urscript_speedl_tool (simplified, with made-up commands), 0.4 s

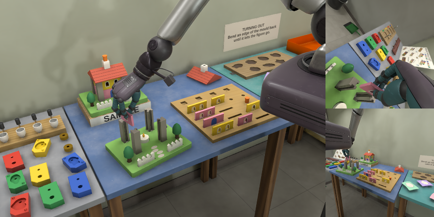R -142 524 837, -17 96 22, -82 -1 -58, 4, tips 14 35 125, 24 53 126, 6 55 125, -10 42 59, -21 41 54. Base. Camera 671, -2 52 85, 100 4 0

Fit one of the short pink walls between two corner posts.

speedl(in_tool([0.008, -0.003, 0.010, -0.05, 0.05, 0.18]), a=5)
rq_move(255)
set_thumb([0.000, 0.000, 0.000])
set_index([0.000, 0.000, 0.000])
set_middle([0.000, 0.000, 0.000])
set_ring([0.000, 0.000, 0.000])
set_little([0.000, 0.000, 0.000])
set_base([0.000, 0.000, 0.000])
